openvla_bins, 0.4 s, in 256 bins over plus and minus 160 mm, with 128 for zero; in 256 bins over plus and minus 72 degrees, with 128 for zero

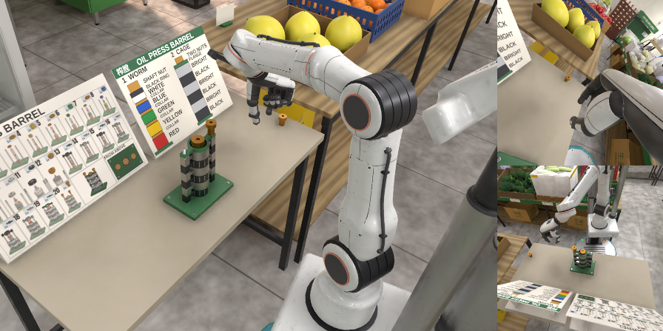R 41 -151 1317, -6 75 66, 61 -49 62, 22, tips 21 38 176, 21 100 178, 9 62 106, -14 57 94, -30 55 85. Base. Camera 959, 6 -74 -67

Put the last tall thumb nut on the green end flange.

151 117 170 130 107 108 47 128 128 128 128 128 128 128 128 128 128 128 128 128 128 128 128 128 128
